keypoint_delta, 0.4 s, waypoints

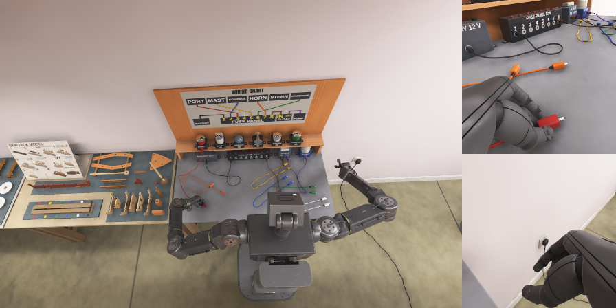R 603 1441 719, -33 81 48, 91 14 39, 12, tips 13 22 105, 13 57 106, 5 36 62, -9 33 56, -18 33 50. L -277 1526 501, 53 82 -23, -40 0 -92, 3, tips 13 -28 105, 13 -50 106, 5 -37 59, -9 -34 52, -18 -33 47. Base. Camera 1538, -6 87 50, 100 6 0

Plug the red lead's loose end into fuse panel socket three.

R500500500496499498504501502t500500500i500500500m500500500r500500500l500500500 L495485500506499510501499503t500494498i501507498m500500498r500500499l500500499 B500500500
